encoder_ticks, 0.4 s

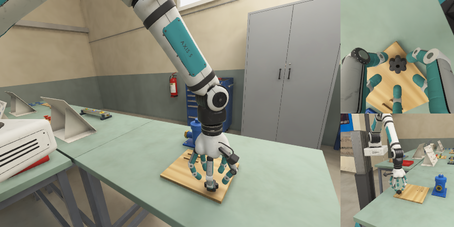R joints 60 47 100 0 32 -124, 329 -465 73, 0 0 -100, 43 90 0, 64, tips 0 -40 147, 38 -12 146, 23 33 147, -23 33 147, -38 -12 146. Torso joints 825. Base. Camera -103 -452 418, 93 23 -30, 21 -97 -8
2731,2583,3190,2050,2417,633,64,0,-40,147,38,-12,146,23,33,147,-23,33,147,-38,-12,146,825,0,0,2048

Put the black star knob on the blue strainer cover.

2729,2626,3176,2050,2388,636,55,0,-33,146,33,-11,146,20,27,146,-20,27,146,-32,-11,146,825,0,0,2048
